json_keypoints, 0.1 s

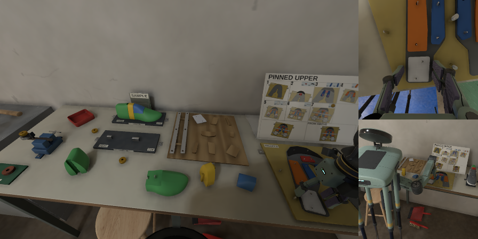R 408 -431 36, 0 0 -100, -31 -95 0, 66. Base. Camera 242 -4 491, 77 -3 -63, -4 -100 0
{"arm": {"points": [407.3, -431.2, 155.9, 421.2, -390.4, 36.0, 394.5, -472.2, 35.9]}, "base": [0.0, 0.0, 0.000]}

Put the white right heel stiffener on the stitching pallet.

{"arm": {"points": [423.8, -419.9, 180.9, 436.6, -378.8, 60.9, 412.1, -461.2, 60.9]}, "base": [-0.3, -0.2, 0.000]}
